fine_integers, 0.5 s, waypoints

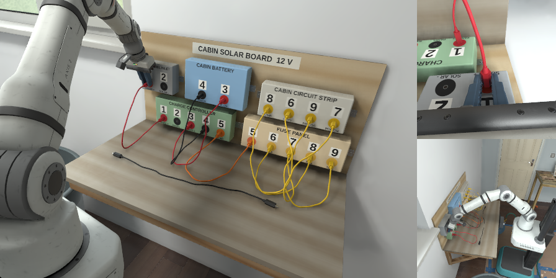R 701 359 207, 41 7 -91, -17 99 1, 15. Camera -70 -435 547, 75 47 -48, 55 -83 6
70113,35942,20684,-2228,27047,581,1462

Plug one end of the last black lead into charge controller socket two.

69994,35901,20897,-2462,27032,632,2962
